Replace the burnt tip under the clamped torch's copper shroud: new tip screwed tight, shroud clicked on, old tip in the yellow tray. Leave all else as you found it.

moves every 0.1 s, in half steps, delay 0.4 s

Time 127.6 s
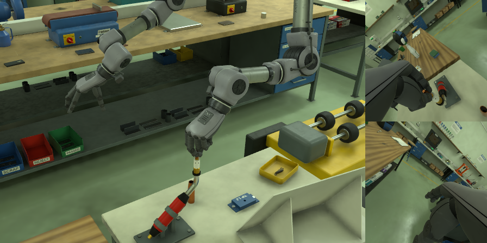C529 R415666576485599500407485467096t515488623i526605624m505606625r484606622l460602603e488584644 L512662501501600500588499548000t515459623i521444625m505453622r488459557l473461552e596615562

L495500498501612502500
L494500501503602501500
L492500502502590499500t504471484i498523489
L493498504502574499500
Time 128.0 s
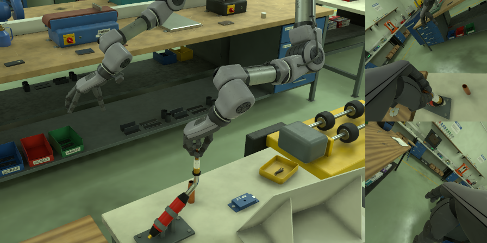C529 R415666575484599500407485467096t515488623i526605624m505606625r484606622l460602603e488584644 L512662500501600499589499454000t515458623i521443625m505453621r488458556l472461551e585604543

L495498507502544499500t501473485m500501500
Lt501472485i498519492m500506496
hold
hold
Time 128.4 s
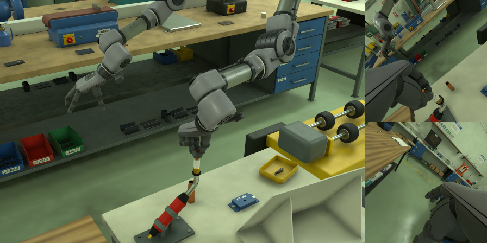C529 R415666575484599500407485467096t515488623i526605624m505606625r484606622l460602603e488584643 L512662499500600499536499407000t518457622i521442625m505455621r488457556l472460551e559591538

Lt501474486i499518493m500504497
Lt499484492i499511495m500497500r500502503l500501503
Lt497501500i500500499m500487504r500503506l500501505
Lt496511502i501495500m500482505r500501506l501502507
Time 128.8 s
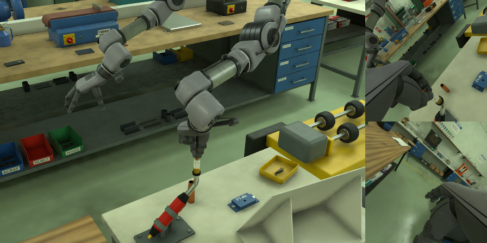C529 R415666575485599500407485467096t515488623i526605624m505606625r484606622l460602603e488584643 L512662499500600499525499403000t519457622i521443625m505456620r488457556l472460551e555588538

Lt496513502i500495500m500481506r500502507l501502506
L498500505501496502500t496512501i500495500m500482505r500501505l500501504
L500500500497480506500t499505500i500498500m500494501
L504500498495462512500t500501500m500501500
L505502502494454515500t501498500
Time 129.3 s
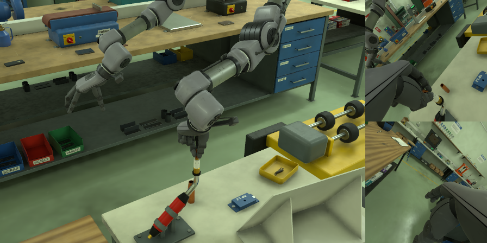C529 R415666575485599500407485467096t515488623i526605624m505606625r484606622l460602603e488584644 L511662500500600500525500403006t516463624i522440625m505445623r489459562l473462557e555589538

L504502503490444519500
L502500504485430522500
L504502507480420522500
L502502508477418520500
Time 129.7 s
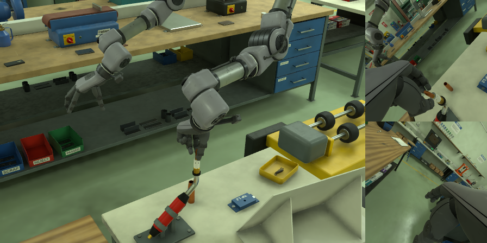C529 R415666576485599500407485467096t515488623i526605624m505606625r484606622l460602603e488584644 L511662500495600496543499410019t515470624i522437625m505436626r489460566l473462559e571599540

L498500508475418516500
L495500507473420513500
L497498506475436509500
L497498504487466505500
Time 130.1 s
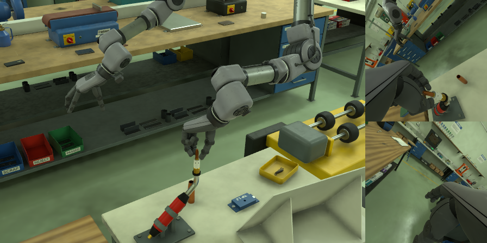C529 R415666575485599500407486467096t515488623i526605624m505606625r484606622l460602603e488583644 L512662500488597478583498444017t515469624i522437625m505437626r489460566l473462559e598609550

hold
L500500496
hold
Lt500498500i500503500m500504500
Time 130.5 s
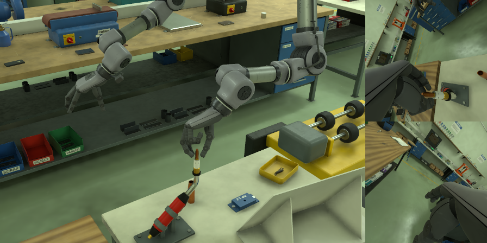C529 R414666576485599500407486467096t515488623i526605624m505606625r484606622l460602603e488583644 L511662501497591458600500492017t515469624i522437625m505438626r489460566l473462559e600617567

L499500498498498501500t500496500i500505500m500506500
Lt500496500m500506499
L501500502500500500500t500496500i500505500m500506499
Lt500496500i500505500m500506500
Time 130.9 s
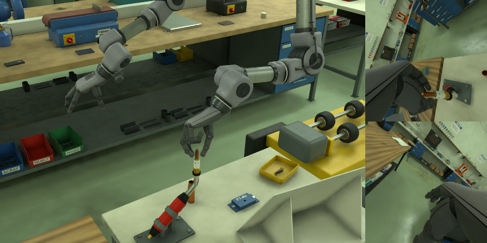C529 R415666576485599500407485467096t515488623i526605624m505606625r484606622l460602603e488584644 L511662501497590457600500494017t515469624i522437625m505438626r489460566l473462559e600617567

Lt500496500i500502500
Lt500495498i500505498m500502499
Lt502477490i499513494m500509494r500499498l500500498
Lt505463479i498522490m500516489r500500497
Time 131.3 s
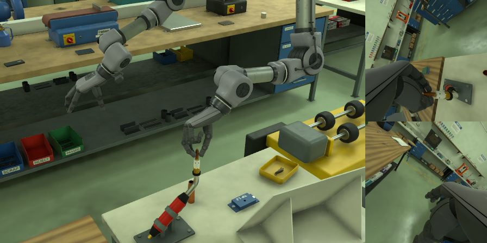C529 R415666576485599500407485467096t515488623i526605624m505606625r484606622l460602603e488584644 L511662501497590457600500494007t515465624i521442626m505444625r489460566l473462559e600617567

Lt505469484i498519492m500512492l500500497
L500498500500520500500t505470485i498520491m500509494r500500497
L502500499500560500500t506467482i498523489m500510494r500500497l500500498
L505502497499592498500t507463479i498525488m500511493l500500498
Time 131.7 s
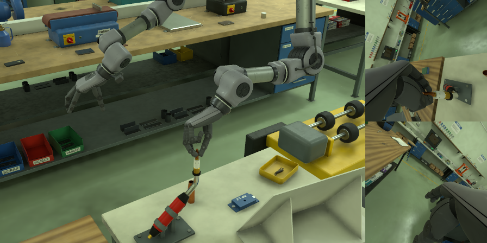C529 R415666575485599500407485467096t515488623i526605624m505606625r484606622l460602603e488584644 L511662501497590457600500494000t514461623i521443625m505450624r489460565l473462558e600617567

L504502495501604497500t506465481i498524489m500510494r500500497l500500498
L504502495502608499500t505462477i498527487m500511493l500500498
L504502495503612501500t505461475i498529485m500511493r500499497l500499498
L501500497503598501500i497531484m500509494l500499498
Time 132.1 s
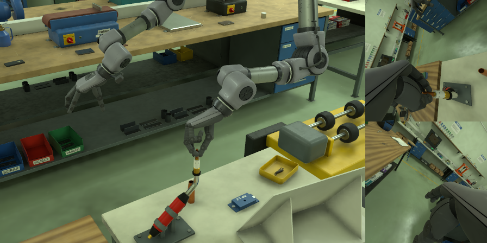C529 R415666575485599500407485467096t515488623i526605624m505606625r484606622l460602603e488584644 L512662500489590458597500474000t515460623i521443626m505452622r489460562l473462556e603614561

L499500503503558501500t503463476i497532483r500499498l500499498
Lt501464477m500508495r500499498
hold
Lm500507496r500498499l500499499
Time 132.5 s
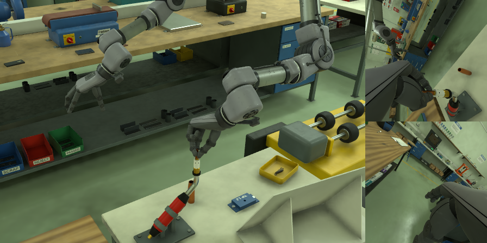C529 R415666575484599500407485467096t515488623i526605624m505606625r484606622l460602603e488584644 L511662499460590482540499408000t519457622i522440627m505455621r488459558l473462553e589602540

Lt499475487i498522490m500505497r500499500
Lt500494497i500505498m500501499r500500501l500500501
Lt500501500i500499500m500500499r500501501l500501501
Lm500499500
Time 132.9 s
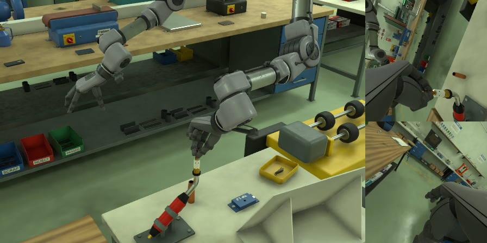C529 R415666575485599500407485467096t515488623i526605624m505606625r484606622l460602603e488584644 L511662499458590489525500403000t519457622i522440626m505455622r488457556l472460551e586601540

Lt499500500i500499500
Li500499500m500498500
L500498504t499502499i500496500m500495500
L502484504t497507500i501495499m500484501r500501503l500501503
L501464502501500497500t495513500i501493499m500477502r500501505l500501505
L499444503502496495500t495516501i501492499m500475502r500502506
